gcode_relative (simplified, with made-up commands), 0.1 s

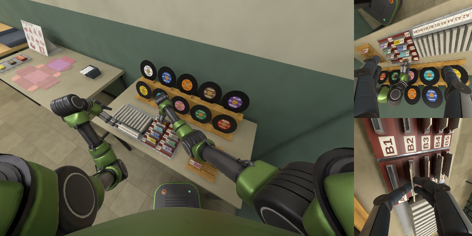R 601 112 98, -28 26 -93, -80 47 37, 0, tips 0 -9 145, 12 7 147, -12 7 146. L 502 363 314, 16 -42 -89, 82 56 -12, 126, tips 0 75 145, 12 -74 147, -12 -74 147. Base. Camera 106 1 878, 56 -1 -83, -2 -100 0

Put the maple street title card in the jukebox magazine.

T1 G91 G1 X-0.5 Y0.3 Z-2.6 A0.0 B0.0 C0.0 S0.2
